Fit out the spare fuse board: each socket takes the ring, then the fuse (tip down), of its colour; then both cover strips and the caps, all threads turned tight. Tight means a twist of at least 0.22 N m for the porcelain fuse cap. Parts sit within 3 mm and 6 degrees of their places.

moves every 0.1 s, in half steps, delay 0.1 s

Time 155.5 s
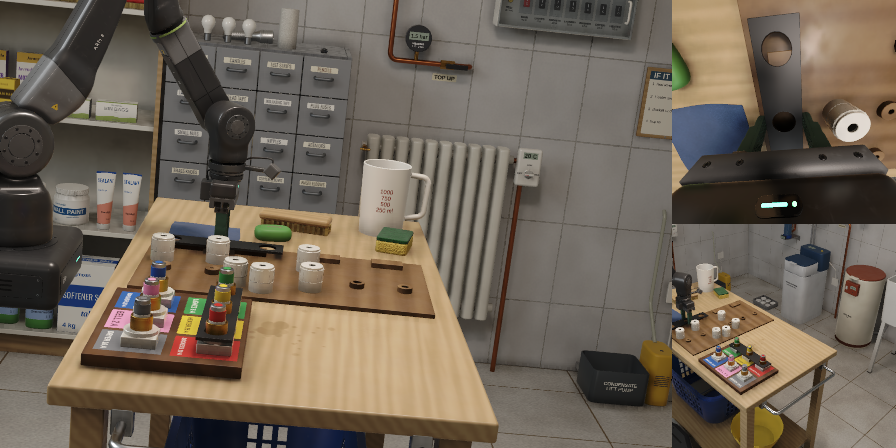C514 R459645769500600500500500400051e416504765

R498500498500500500490
R498500500500500500490
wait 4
R498484498
R498466496
R498440484
R493422467
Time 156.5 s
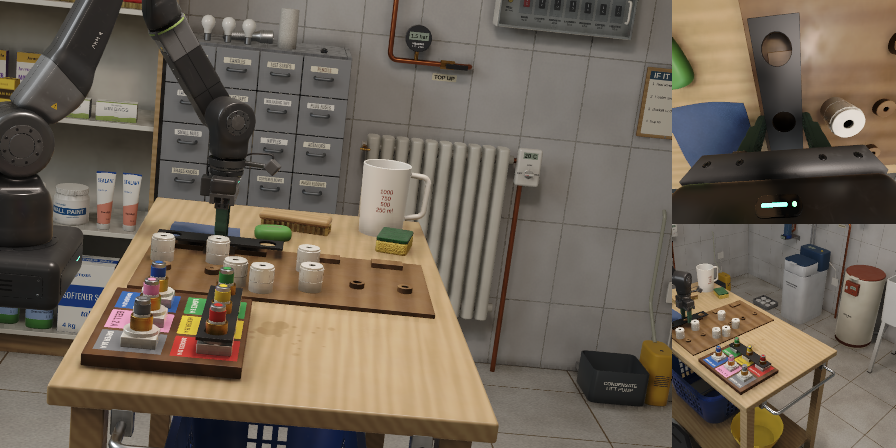C514 R459641769500600500500500400051e413502764

R492426447500506500500
R489442434500514500500
R491460435500524500500
R491472437498532500500
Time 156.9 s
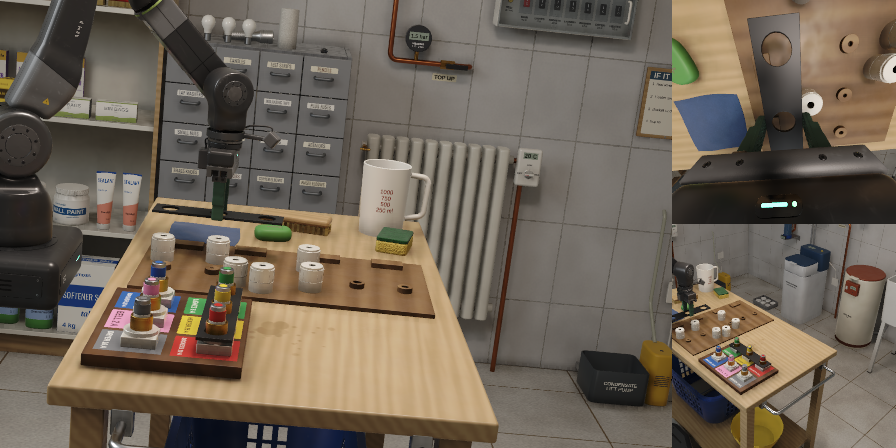C514 R457627759500600500496500400051e400495753

R491482435498536500500
R490486428500536500500
R488490420500536500500
R487494414500538500500
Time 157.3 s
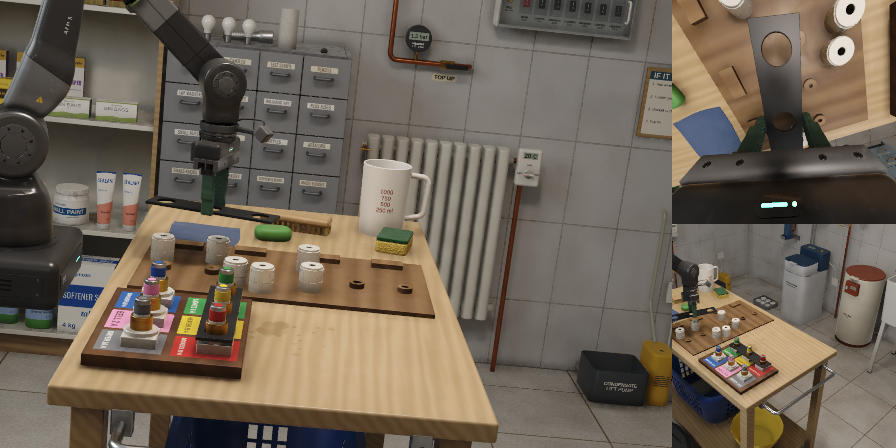C514 R455622745500600500471500404051e395493747

R488496410498538500500
R488498406498536500500
R486498404498536500500
R486498404498536500500
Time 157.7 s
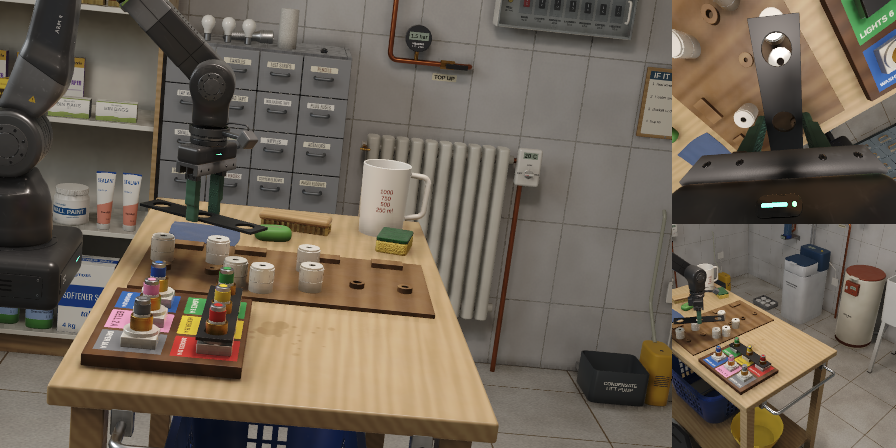C514 R453622726500600500446500416051e394493740

R488498404498536500500
R488500404500536500500
R486500404500538500500
R486500404498538500500
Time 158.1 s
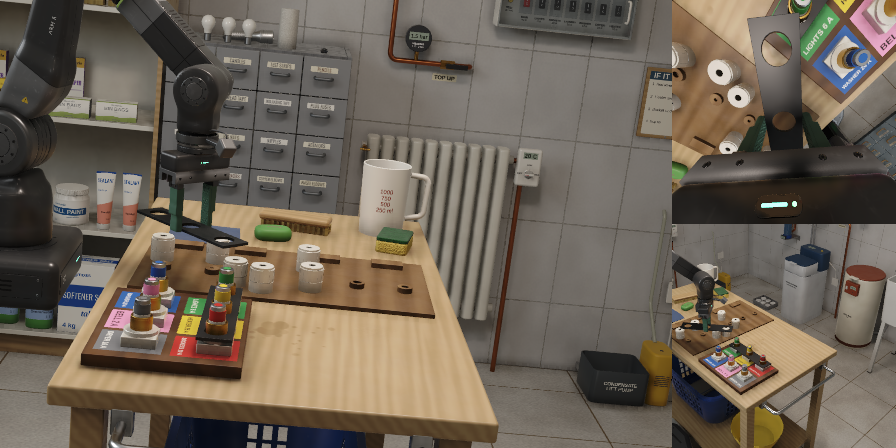C514 R450622705500600501425501434051e396493733

R488500406498536502500
R488500408498536502500
R487500412498536500500
R489500418498536500500
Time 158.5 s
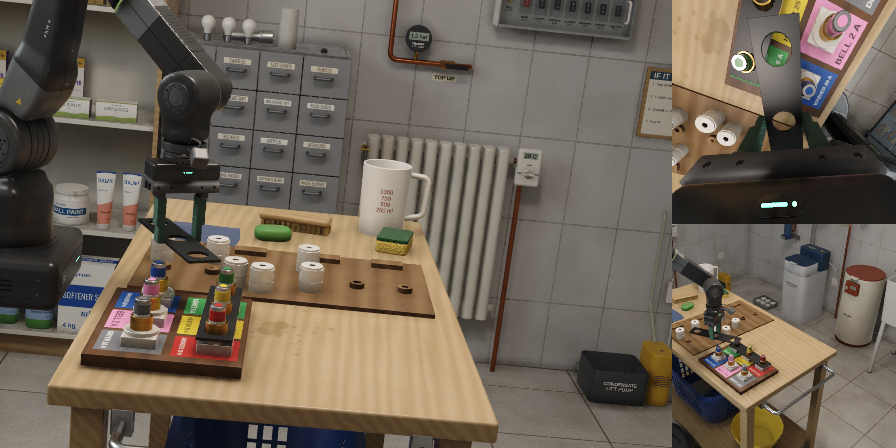C514 R447622685500600500410500457051e399495725

R490502426500536500500
R491502433500536500500
R490502439498536500500
R490504443498534500500
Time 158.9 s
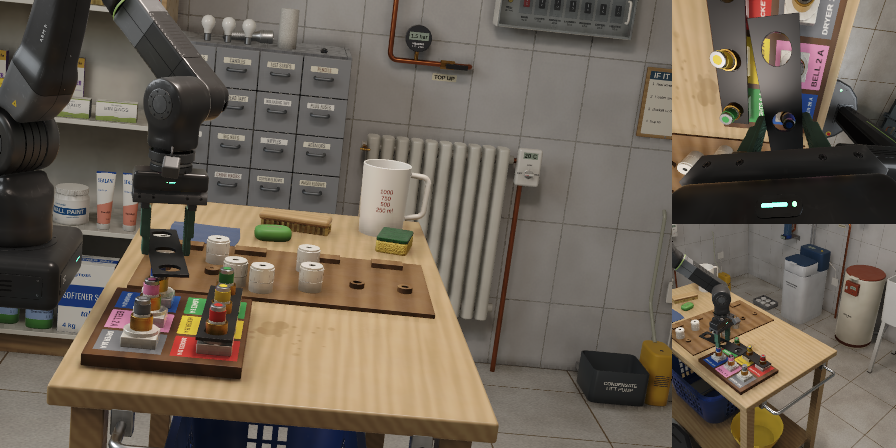C514 R445622669500600501402500482051e402498717

R491510437500520500500
R491516435
R493530455
R496540483498500500500
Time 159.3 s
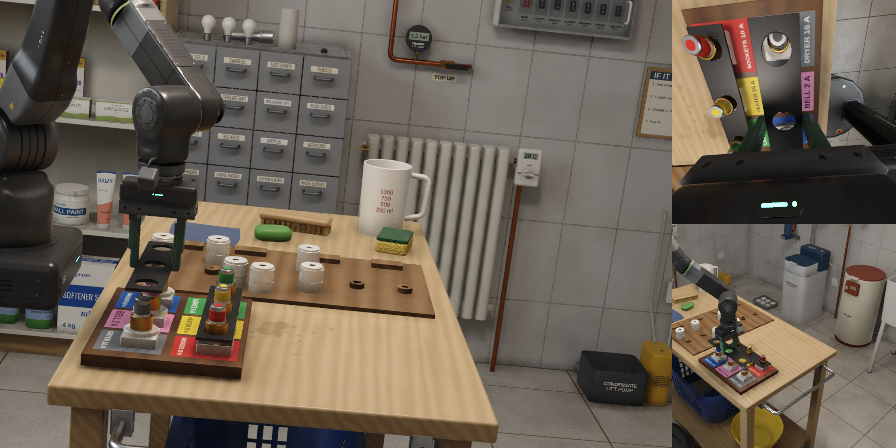C514 R443625655500600501400500498051e405501708

R498536500
R500526502
R500512502
hold
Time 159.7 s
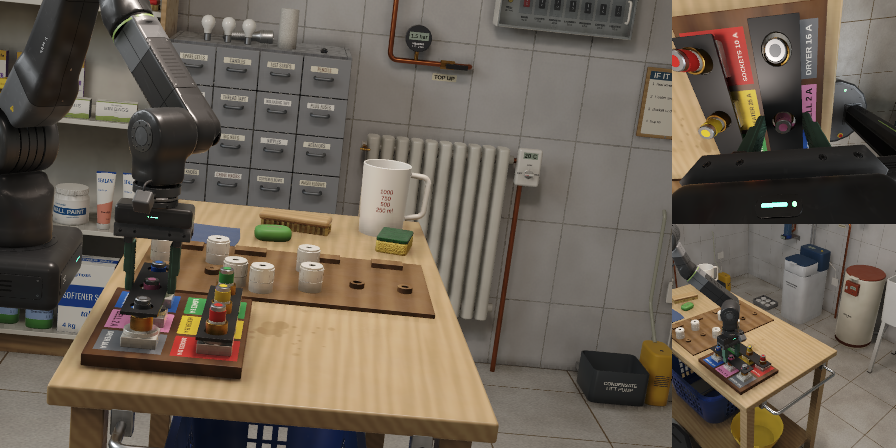C514 R443632652500600500400500498051e409504704

hold
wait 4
R498498504
hold
hold
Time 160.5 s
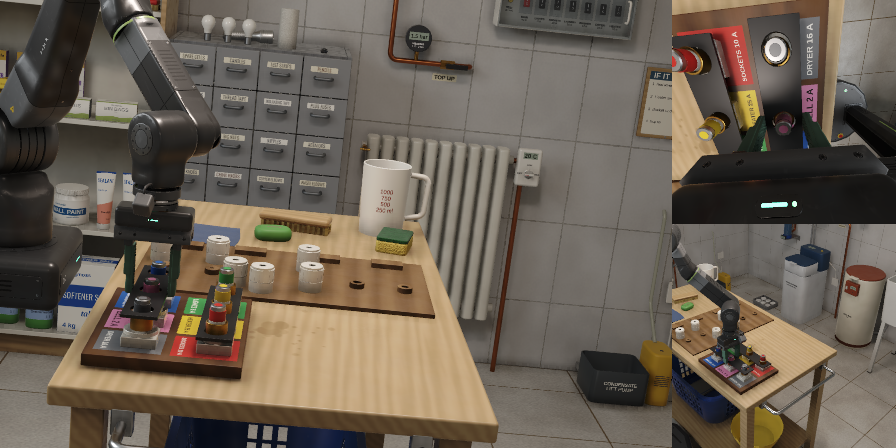C514 R443633652500600500400500498051e409504704

hold
R500500502
R500504502
R500508502
R500508502
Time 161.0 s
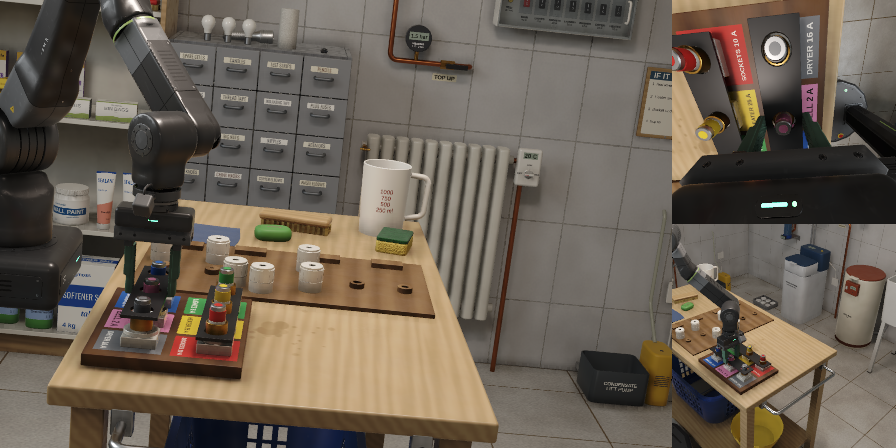C514 R443633653500600500400500498051e409505703

R500508502
R498508504
R498508502
R498508502
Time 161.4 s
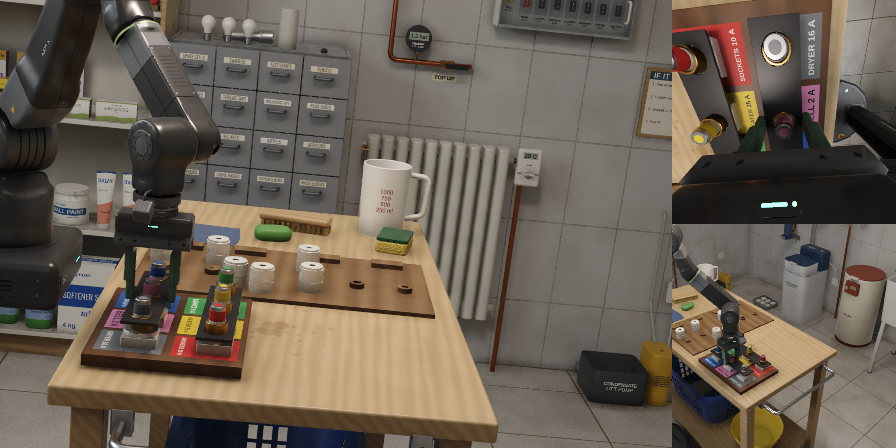C514 R443635653500600500400500498051e410506703

R500508502
R500508502
R500508502
R498508502
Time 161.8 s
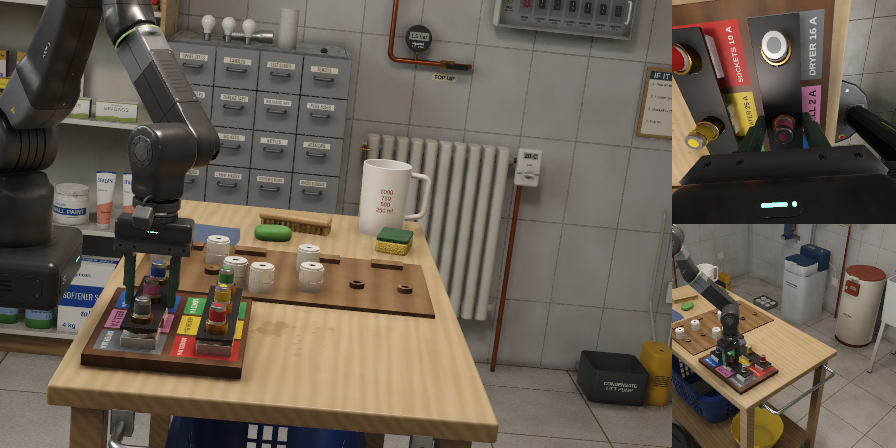C514 R443637653500600500400500498051e411507702

R498506502
hold
hold
R498500502500500500513
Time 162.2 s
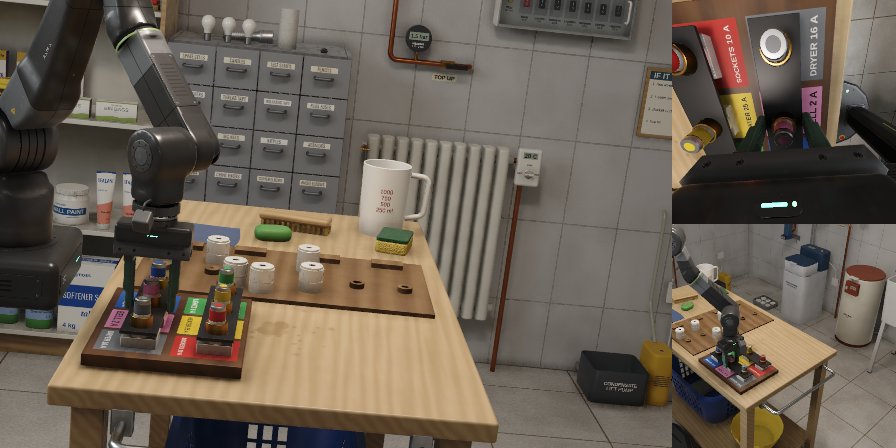C514 R443639653500600500400500498051e412507701

hold
hold
hold
R500500502
hold
